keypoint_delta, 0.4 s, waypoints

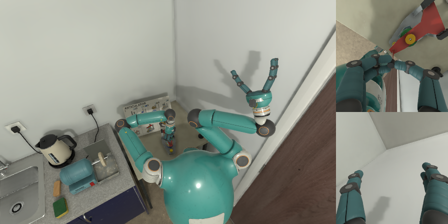R 298 363 561, -23 -77 60, 68 -57 -47, 126, tips 0 -75 146, 12 74 147, -12 74 147. L -36 1010 714, -3 100 -7, 51 8 86, 4, tips 0 12 129, 12 -9 131, -12 -9 130. Base. Camera 2045, -4 72 70, 100 5 0

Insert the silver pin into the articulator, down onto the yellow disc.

R500500500i500500500m500500500 L500517500498500496502500504t500492495i500508496m500508495 B500500500
